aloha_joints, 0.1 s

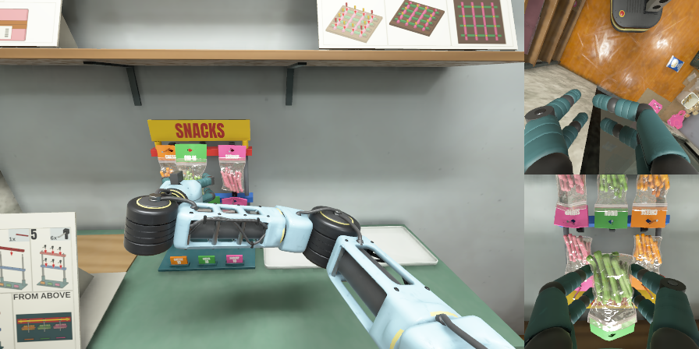R joints 82 27 -72 104 4 -109 -13, 613 -175 311, 83 -52 -20, 53 85 0, 43, tips 18 -30 131, 19 30 132, -19 28 131, -19 -28 131. L joints 82 103 -61 104 98 -115 2, 301 523 207, -10 -1 -100, -100 1 10, 18, tips 19 -15 116, 19 -49 131, -19 -43 131, -19 -7 118. Torso joints 634. Base. Head -34 24. Camera 129 -50 549, 76 -51 -41, -56 -83 0
[1.433, 1.803, -1.071, 1.819, 1.711, -2.010, 0.040, 0.16, 0.019, -0.015, 0.116, 0.019, -0.049, 0.131, -0.019, -0.043, 0.131, -0.019, -0.007, 0.118, 1.435, 0.478, -1.256, 1.814, 0.064, -1.907, -0.218, 0.39, 0.018, -0.030, 0.131, 0.019, 0.030, 0.132, -0.019, 0.028, 0.131, -0.019, -0.028, 0.131, 0.634, 0.000, 0.000, 0.000, -0.594, 0.420]

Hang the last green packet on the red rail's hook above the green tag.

[1.433, 1.803, -1.071, 1.819, 1.711, -2.010, 0.040, 0.16, 0.019, -0.014, 0.116, 0.019, -0.048, 0.132, -0.019, -0.043, 0.132, -0.019, -0.007, 0.118, 1.435, 0.478, -1.256, 1.814, 0.064, -1.907, -0.218, 0.36, 0.018, -0.029, 0.131, 0.019, 0.029, 0.132, -0.019, 0.028, 0.131, -0.019, -0.028, 0.131, 0.634, 0.000, 0.000, 0.000, -0.592, 0.421]
